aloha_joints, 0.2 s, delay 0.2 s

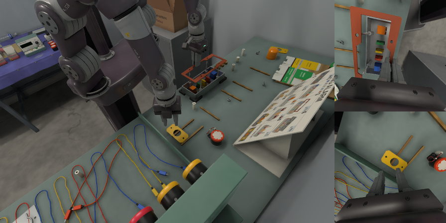R joints -9 14 35 111 1 19 73, 363 -139 100, 0 0 -100, 90 43 0, 33. L joints 7 5 32 123 0 20 63, 317 221 133, -1 0 -100, -94 34 1, 8. Torso joints 763. Base. Camera 605 -452 618, -41 51 -75, 86 49 -13
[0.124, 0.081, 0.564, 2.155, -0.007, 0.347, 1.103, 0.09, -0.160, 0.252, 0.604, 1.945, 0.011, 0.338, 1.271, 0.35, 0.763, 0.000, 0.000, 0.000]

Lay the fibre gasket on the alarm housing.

[0.129, 0.117, 0.603, 2.146, 0.011, 0.274, 1.080, 0.00, -0.160, 0.252, 0.604, 1.945, 0.011, 0.338, 1.271, 0.35, 0.763, 0.000, 0.000, 0.000]
